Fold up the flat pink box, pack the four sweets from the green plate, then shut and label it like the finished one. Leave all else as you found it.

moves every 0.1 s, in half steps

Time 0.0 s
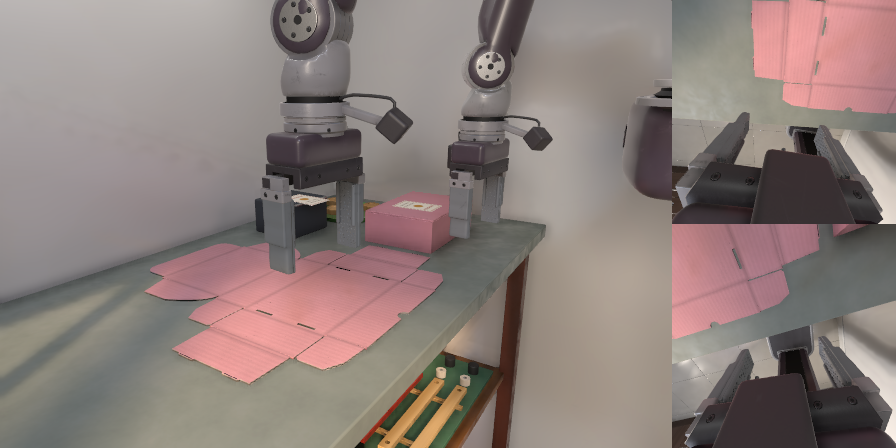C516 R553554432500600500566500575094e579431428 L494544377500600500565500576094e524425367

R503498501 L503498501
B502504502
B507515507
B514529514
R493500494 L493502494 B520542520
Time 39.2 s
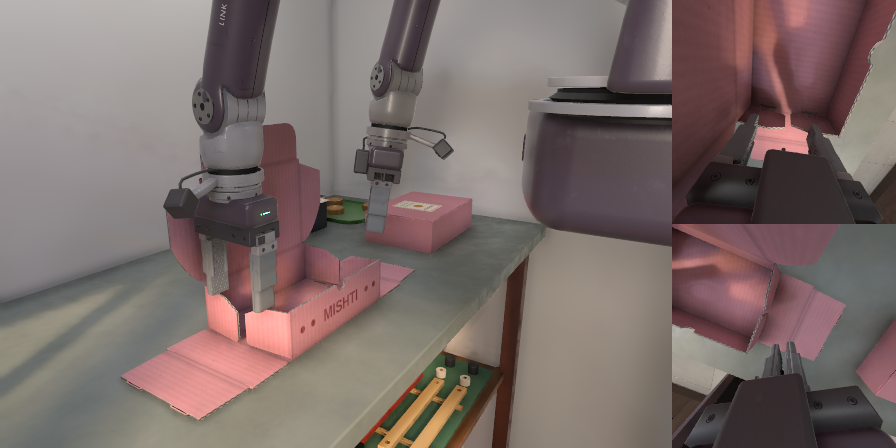C516 R516558445488599494510507599010e545436435 L469563392498600501581502441070e495445370

R534532594503566483500
R532536589503562483500
R525548570503548486500
R517558547505532490500
R509560524504518496500
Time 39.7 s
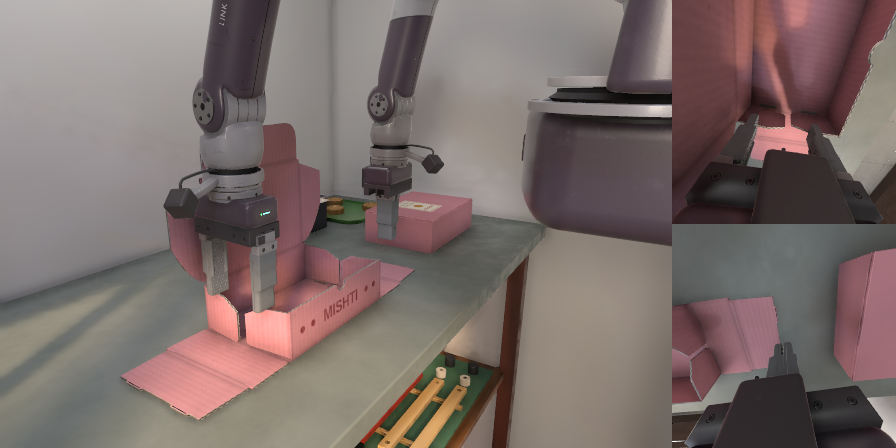C516 R523569465499600499554501584001e543446449 L469563392498600501581502441070e495445370

R503552509
R500540500
R499528499
R499518499
R500514500
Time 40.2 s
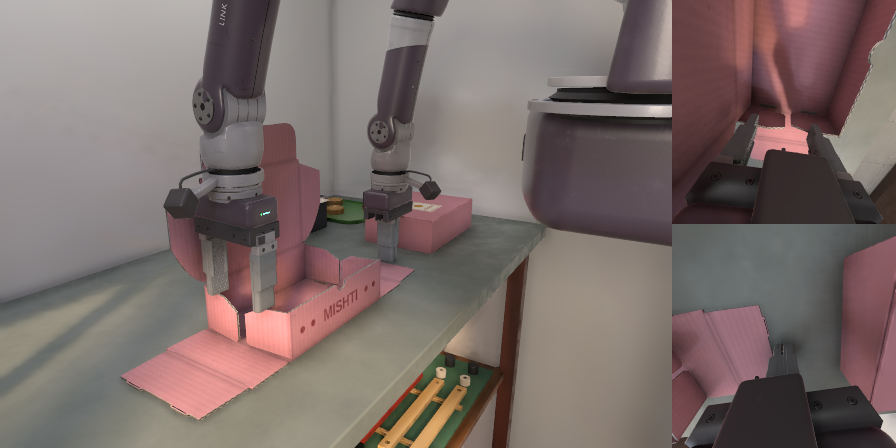C516 R524579466500600500557500582001e541455451 L469563392498600501581502441070e495445371

R500508500
hold
hold
R496502498
R493502496
R490500493
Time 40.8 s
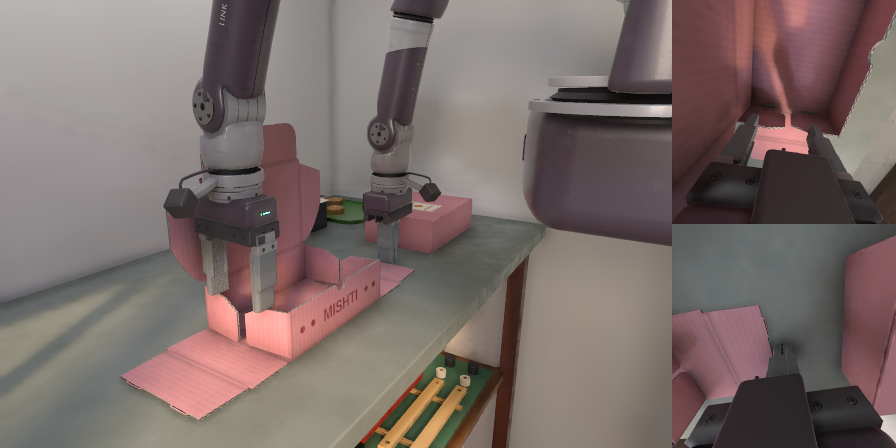C516 R523579466500600500557500582000e540456451 L469563392498600501581502441070e495445371

R490500490
R492500491
R494500494
hold
hold
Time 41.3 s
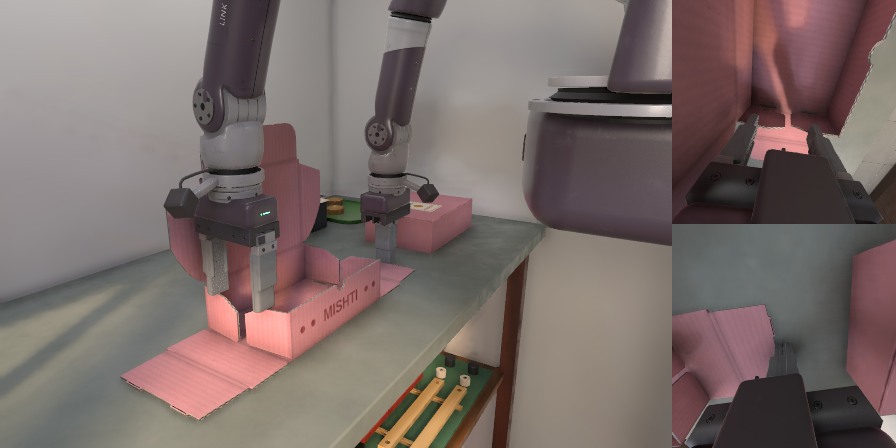C516 R522579464500600500557500582000e540455450 L469563392498600501581502441070e495445371

R496496496
R494490494
R494482494
R493474490
R489464486
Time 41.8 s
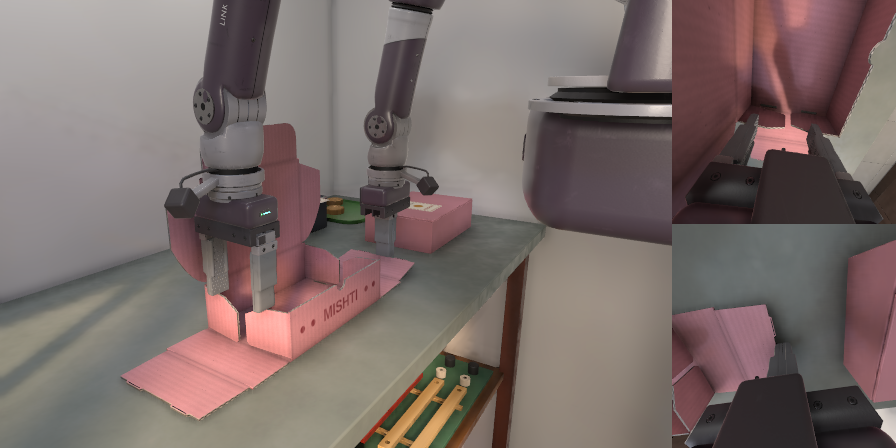C516 R522575464500600501557499582000e540452449 L469563392498600501581502441070e495445371

R485458478
R478456468
R473458460
R469468455
R467482454
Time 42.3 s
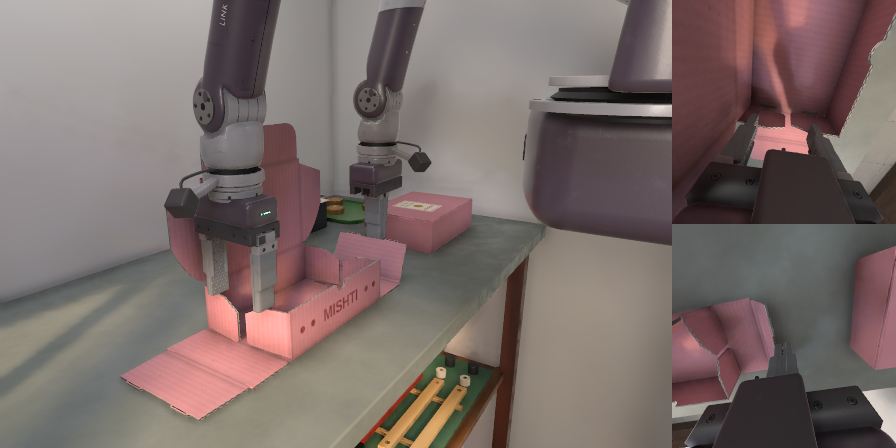C516 R516565456500600501557499582000e539443442 L469563392498600501581502441070e495445371

R473494460
R482498473499500501512
R501494504500500503500
R522488535504498507530
R532492557512500516500
